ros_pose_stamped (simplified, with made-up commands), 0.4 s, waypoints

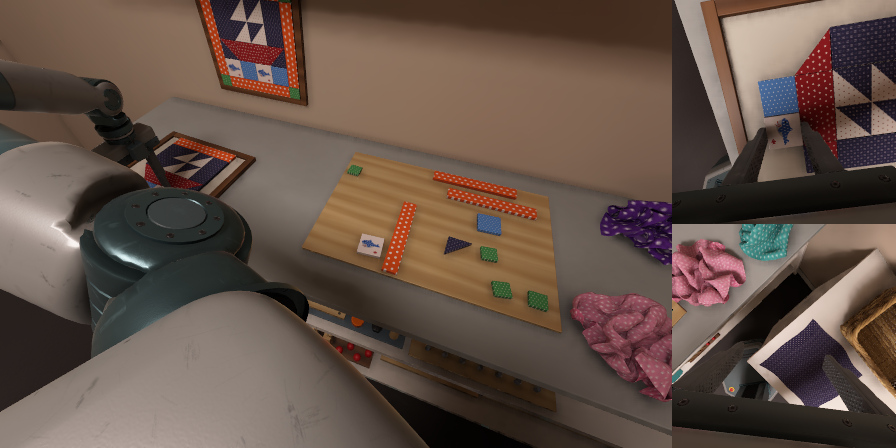R 452 -365 274, 0 0 -100, -32 -95 0, 128. L 69 813 31, 0 0 -100, 89 45 0, 55. Base. Head 52 50. Camera 99 62 583, 39 51 -77, 79 -61 0
right_pose: {position: {x: 0.4523, y: -0.3646, z: 0.2743}, orientation: {x: -0.986, y: 0.164, z: -0.001, w: 0.001}}
right_gripper: {position: 0.1280}
left_pose: {position: {x: 0.0694, y: 0.8132, z: 0.0314}, orientation: {x: -0.523, y: -0.852, z: 0.002, w: 0.001}}
left_gripper: {position: 0.0545}
base: {forward: 0.0000, left: 0.0000, turn_left: 0.000}
head: {pan: 0.911, tilt: 0.873}

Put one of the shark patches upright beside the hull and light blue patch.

right_pose: {position: {x: 0.4523, y: -0.3647, z: 0.2742}, orientation: {x: -0.986, y: 0.164, z: -0.001, w: 0.001}}
left_pose: {position: {x: 0.0699, y: 0.8134, z: 0.0300}, orientation: {x: -0.523, y: -0.852, z: 0.002, w: 0.001}}
left_gripper: {position: 0.0695}
base: {forward: 0.0000, left: -0.0001, turn_left: 0.000}
head: {pan: 0.910, tilt: 0.873}
